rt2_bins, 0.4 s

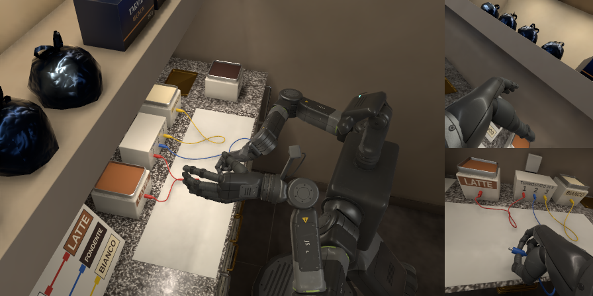R 446 59 957, 0 40 -92, 98 -18 -8, 2, tips 18 34 106, 20 58 108, 7 45 63, -10 43 56, -22 42 51. L 366 380 1397, 92 -35 -15, -38 -90 -21, 96, tips 15 12 123, 21 -106 124, 4 -106 125, -13 -107 122, -28 -104 102. Base. Camera 105 909 2046, 28 -65 -71, -90 -43 4

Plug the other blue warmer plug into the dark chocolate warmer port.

0 144 57 133 131 135 95 255 127 124 129 127 131 129 128 128 128 128 128 128 128 128 128 128 128 128 128 128 128 0 128 128 128 128 128 128 128 128 128 128 128 128 128 128 128 128 128 128
